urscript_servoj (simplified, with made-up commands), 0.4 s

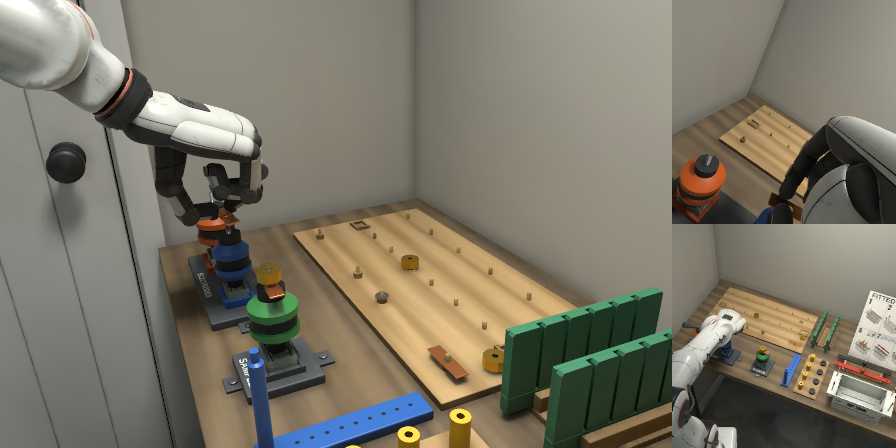R joints 11 -20 141 8 17 -6, 520 -42 978, 17 12 -98, 95 -29 13, 0, tips 24 51 155, 26 80 157, 9 62 95, -14 59 84, -30 58 76. Torso joints 453. Camera 155 -610 1228, 65 66 -38, 69 -72 -5
servoj([0.1874, -0.3454, 2.4532, 0.1389, 0.2931, -0.1021])
rq_move(255)
set_thumb([0.024, 0.051, 0.155])
set_index([0.026, 0.080, 0.157])
set_middle([0.009, 0.062, 0.095])
set_ring([-0.014, 0.059, 0.084])
set_little([-0.030, 0.058, 0.076])
set_torso([0.453])

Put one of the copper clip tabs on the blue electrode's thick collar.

servoj([0.1881, -0.3379, 2.4638, 0.1624, 0.2723, -0.1162])
set_thumb([0.024, 0.054, 0.153])
set_index([0.027, 0.075, 0.154])
